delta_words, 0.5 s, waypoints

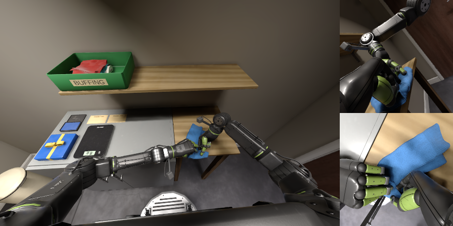R 172 617 253, -25 57 -79, -15 78 61, 0, tips 16 38 123, 16 58 125, 7 45 62, -10 43 56, -22 42 51. L 144 616 262, 65 73 21, -70 68 -21, 0, tips 21 -44 80, 17 -48 125, 6 -43 74, -10 -40 66, -22 -38 60. Base. Camera 1441, 0 74 67, 100 0 0

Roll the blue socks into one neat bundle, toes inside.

R up 4 near 1 tipaway 0t499498500i501498499m499499505r500499504l500499503 L left 1 down 5 tipaway 0t500499501i500502500m500500500r500500500l500500500 B500500500
